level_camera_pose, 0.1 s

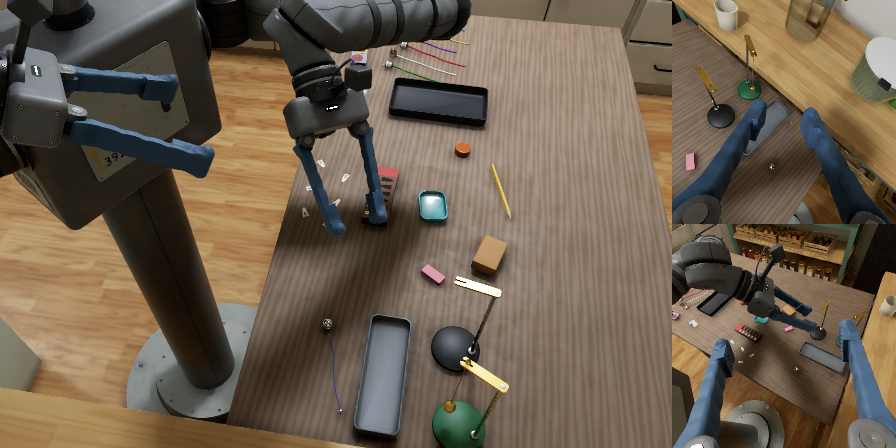R -162 403 450, 80 52 32, 42 -9 -90, 124. L 24 575 460, 27 62 -73, -91 -9 -41, 42. Camera 885, 0 79 62, 100 0 0
R460601362580552532542491410124 L506644365527562427409491459042

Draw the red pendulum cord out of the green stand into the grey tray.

L513657355537567436417493445042
